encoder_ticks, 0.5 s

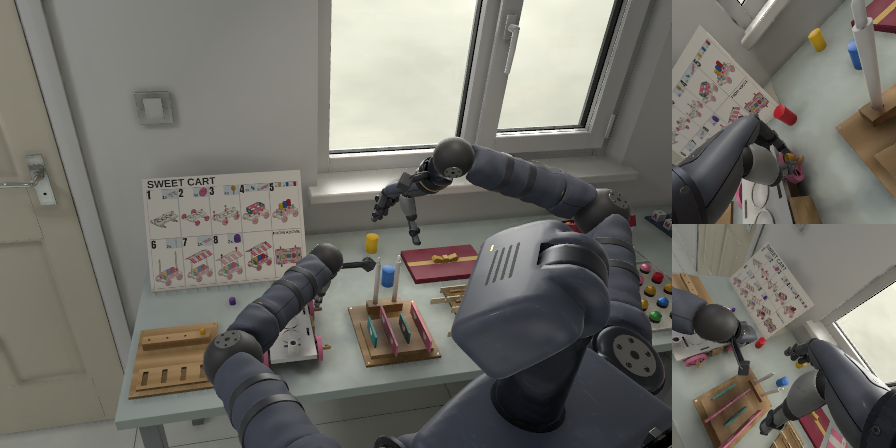R joints 111 49 -82 106 82 -84 49, 541 -180 312, 0 0 -100, 99 17 0, 96, tips 15 -12 123, 21 106 124, 4 106 125, -13 107 122, -28 104 102. L joints 81 5 -84 66 49 -65 46, 669 -60 69, 5 8 -100, -94 33 -2, 1, tips 15 -35 124, 16 -57 126, 7 -45 63, -10 -42 56, -22 -42 51. Torso joints 576. Base. Camera -158 381 868, 73 -43 -53, -50 -87 2
3315,2606,1111,3259,2986,1092,2605,96,15,-12,123,21,106,124,4,106,125,-13,107,122,-28,104,102,2964,2106,1087,2800,2608,1303,2571,1,15,-35,124,16,-57,126,7,-45,63,-10,-42,56,-22,-42,51,576,0,0,2048

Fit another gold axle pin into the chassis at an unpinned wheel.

3315,2606,1111,3259,2986,1092,2605,96,15,-12,123,21,106,124,4,106,125,-13,107,122,-28,104,102,2953,2106,1083,2796,2598,1313,2574,0,16,-47,121,18,-45,121,7,-45,63,-11,-41,57,-21,-42,51,576,0,0,2048
